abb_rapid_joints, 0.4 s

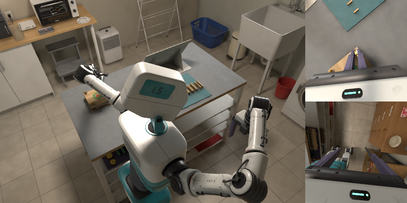R joints -15 138 46 101 140 -98 41, 359 -254 1239, 0 0 -100, 0 -100 0, 128. L joints 46 132 -100 83 -28 60 72, 69 681 940, 27 -16 -95, -51 -86 0, 11. Torso joints 387. Base. Camera -256 -568 2132, 34 61 -72, 86 -52 -4
T_ROB_R: MoveAbsJ [-15.4,138.2,46.0,100.5,139.9,-98.1,41.0], vmax, fine, tool0;
T_ROB_R: g_MoveTo 128.0;
T_ROB_L: MoveAbsJ [46.0,132.2,-99.7,82.6,-27.8,59.5,72.2], vmax, fine, tool0;
T_ROB_L: g_MoveTo 11.5;
Set_torso [387.3];
Set_base [0.0,0.0,0.0];

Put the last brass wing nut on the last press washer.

T_ROB_L: MoveAbsJ [47.6,123.3,-94.4,71.5,-38.8,75.6,38.8], vmax, fine, tool0;
T_ROB_L: g_MoveTo 0.0;
Set_base [-0.1,0.0,0.0];
